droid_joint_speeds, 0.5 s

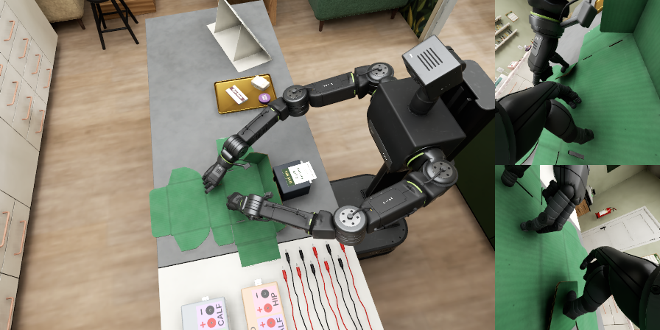R joints 77 10 -83 42 73 -29 -21, 757 -41 29, 43 -8 -90, 61 76 23, 28, tips 13 11 91, 13 68 91, 5 37 62, -8 34 56, -18 33 50. L joints 88 20 -103 57 112 -43 -28, 661 62 15, 1 0 -100, -58 82 0, 50, tips 13 -9 105, 21 -71 105, 5 -70 105, -8 -34 55, -17 -33 50. Torso joints 611. Base. Camera 679 547 1156, -6 -50 -86, -98 20 -4

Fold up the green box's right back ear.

[-0.01, -0.02, 0.01, -0.02, 0.00, 0.01, -0.02, 0.65, 0.000, 0.000, 0.000, 0.000, 0.000, 0.000, 0.000, 0.000, 0.000, 0.000, 0.000, 0.000, 0.000, 0.000, 0.000, 0.00, 0.00, 0.00, 0.00, 0.00, 0.00, 0.00, 0.58, 0.000, 0.000, 0.000, 0.000, 0.000, 0.000, 0.001, 0.001, -0.002, 0.000, 0.000, 0.000, 0.000, 0.000, 0.000, 0.000, 0.000, 0.000, 0.000]
